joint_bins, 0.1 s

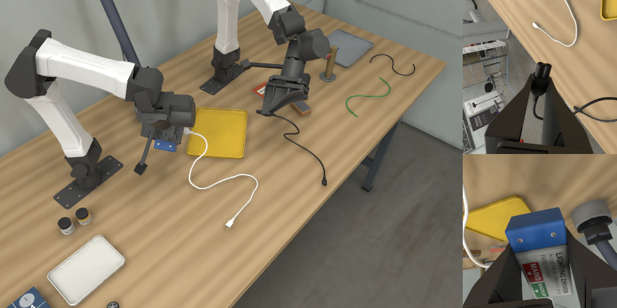R joints 32 -11 118 72 52 -82, 209 -122 115, -32 53 -79, -90 -44 7, 55. L joints 14 3 108 32 47 36, 384 81 173, 27 -77 -58, 2 60 -80, 19. Camera 793 -588 865, -41 53 -74, 79 62 0

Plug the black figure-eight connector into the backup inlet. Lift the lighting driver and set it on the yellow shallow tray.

127 137 116 131 111 126 152 125 112 152 89 116 156 30
